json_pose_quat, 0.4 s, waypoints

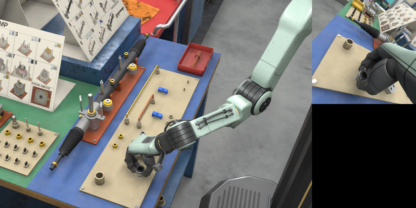R 497 431 957, 0 0 -100, 94 -34 0, 21, tips 20 36 148, 31 77 150, 8 77 149, -13 49 74. Camera 276 1249 2034, 16 -72 -68, -96 -26 5
{"arm": {"position": [0.497, 0.431, 0.957], "rotation": [0.002, -0.820, -0.573, 0.000], "gripper": 0.021, "thumb": [0.020, 0.036, 0.148], "index": [0.031, 0.077, 0.150], "middle": [0.008, 0.077, 0.149], "ring": [-0.013, 0.049, 0.074]}}

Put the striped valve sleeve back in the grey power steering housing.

{"arm": {"position": [0.497, 0.430, 0.959], "rotation": [0.002, -0.820, -0.573, 0.002], "gripper": 0.007, "thumb": [0.021, 0.050, 0.145], "index": [0.030, 0.069, 0.148], "middle": [0.008, 0.070, 0.147], "ring": [-0.013, 0.050, 0.070]}}
